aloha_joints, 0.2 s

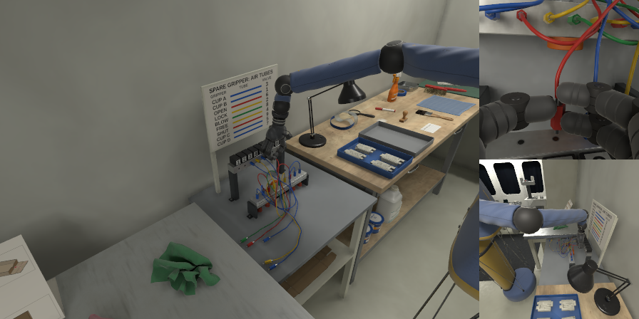R joints 86 29 -103 70 -67 7 49, 936 -197 189, 4 18 -98, 10 98 19, 1, tips 0 -14 159, 15 7 161, -15 12 161. Torso joints 940. Base. Camera 176 684 941, 63 -55 -54, -69 -72 -7
[1.508, 0.509, -1.798, 1.230, -1.162, 0.129, 0.849, 0.01, 0.000, -0.014, 0.159, 0.015, 0.007, 0.161, -0.015, 0.012, 0.161, 0.940, 0.000, 0.000, 0.000]

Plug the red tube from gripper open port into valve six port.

[1.508, 0.504, -1.799, 1.217, -1.161, 0.133, 0.842, 0.00, 0.000, -0.001, 0.151, 0.015, -0.005, 0.154, -0.015, 0.001, 0.155, 0.940, 0.000, 0.000, 0.000]
